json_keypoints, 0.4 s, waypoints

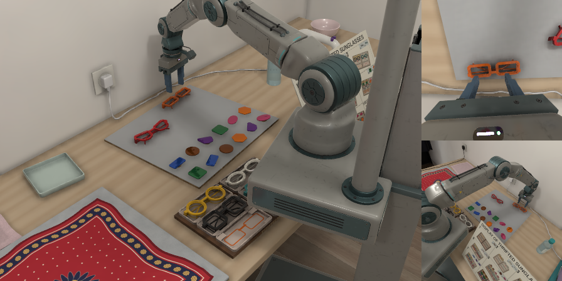R 673 -296 846, -1 1 -100, 12 99 1, 58. Base. Camera -154 1004 1719, 38 -71 -59, -89 -45 -2
{"arm": {"points": [673.9, -296.8, 965.6, 668.4, -334.6, 845.3, 678.1, -256.8, 845.9]}, "base": [0.0, 0.0, 0.000]}

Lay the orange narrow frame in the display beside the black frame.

{"arm": {"points": [672.7, -295.5, 966.8, 667.5, -333.4, 846.5, 677.2, -255.6, 847.1]}, "base": [-2.0, 0.0, 0.002]}
